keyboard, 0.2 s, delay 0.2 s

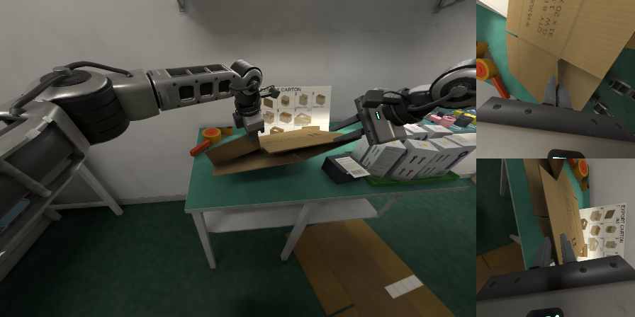R 271 226 374, -35 75 56, -18 -64 75, 19. L 47 290 448, 15 95 27, 28 22 -93, 2. Base. Head 0 40. Camera 528, 0 64 77, 100 0 0

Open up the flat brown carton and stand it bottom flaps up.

R> a10 f7 w3 i5 e2 l6 L> a1 r4 w2 k1 x2
